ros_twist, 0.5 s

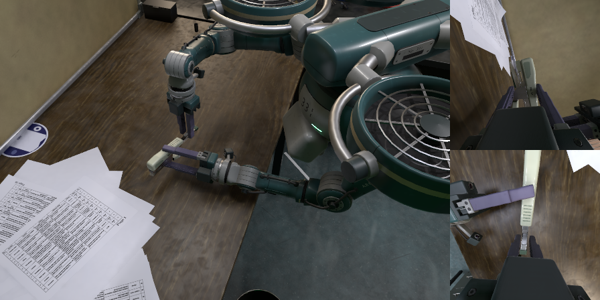R 362 -241 91, 0 -1 -100, 50 -87 1, 18. L 440 -189 77, 73 -68 4, -11 -6 99, 46. Camera 576 462 834, -28 -60 -75, -90 43 0

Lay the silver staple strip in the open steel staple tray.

right_twist: {linear: {x: 0.000, y: -0.001, z: 0.050}, angular: {x: 0.00, y: 0.00, z: 0.00}}
right_gripper: {position: 0.029}
left_twist: {linear: {x: 0.000, y: 0.000, z: 0.000}, angular: {x: 0.00, y: 0.00, z: 0.00}}
left_gripper: {position: 0.037}
